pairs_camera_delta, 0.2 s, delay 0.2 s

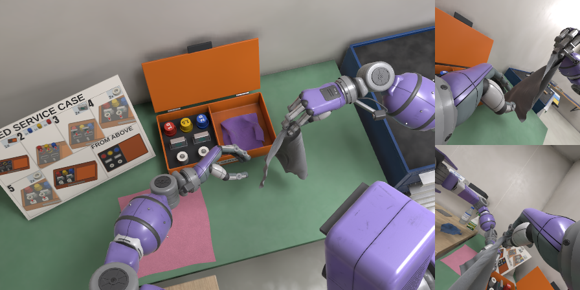R 171 -40 1057, -63 54 57, -68 -3 -73, 0, tips 13 42 126, 24 48 125, 7 53 126, -10 43 56. L 70 55 1184, 94 21 27, -11 93 -34, 30, tips 15 -25 124, 21 -69 125, 4 -69 125, -12 -70 121. Base. Camera 1300, -3 -41 -91

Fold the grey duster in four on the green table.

R: position x=+2 y=+0 z=+0 rotation rx=-1.7 ry=-3.3 rz=+1.5 thumb thumb_x=+4 thumb_y=+22 thumb_z=-8 index index_x=-3 index_y=-8 index_z=-3 middle middle_x=-1 middle_y=-9 middle_z=-4 ring ring_x=+0 ring_y=+0 ring_z=+0 | L: position x=+0 y=+0 z=+0 grip=+1 thumb thumb_x=+0 thumb_y=+0 thumb_z=+0 index index_x=+0 index_y=+0 index_z=+0 middle middle_x=+0 middle_y=+0 middle_z=+0 ring ring_x=+0 ring_y=+0 ring_z=+0 | base forward=+0 left=+0 turn_left=+0.0
